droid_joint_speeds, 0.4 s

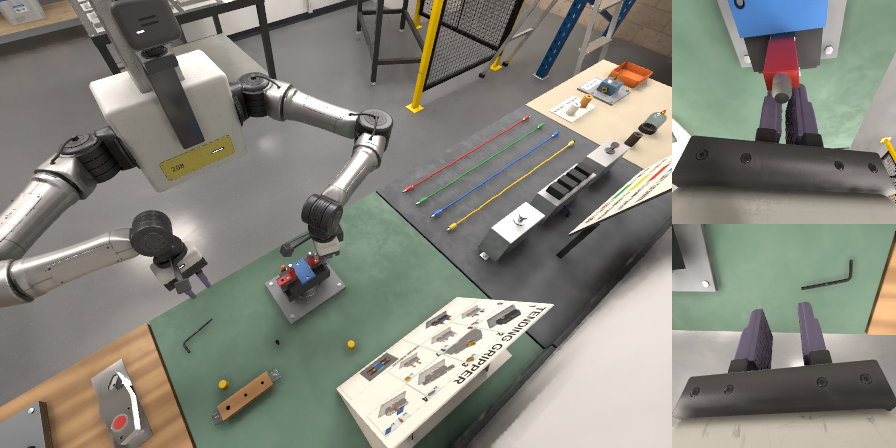R joints 96 49 -93 131 -104 83 74, 440 -168 180, 32 5 -94, 16 -99 0, 28. L joints 85 36 -86 102 -94 92 -41, 520 142 131, 0 0 -100, -95 30 0, 8. Torso joints 343. Base. Camera 893 -89 868, -47 34 -81, 59 81 0

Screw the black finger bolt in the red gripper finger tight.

[0.00, 0.00, 0.00, 0.00, 0.00, 0.00, 0.00, 0.70, 0.02, -0.08, -0.02, -0.10, 0.02, 0.00, -2.21, 1.00, 0.000, 0.000, 0.000, 0.000]
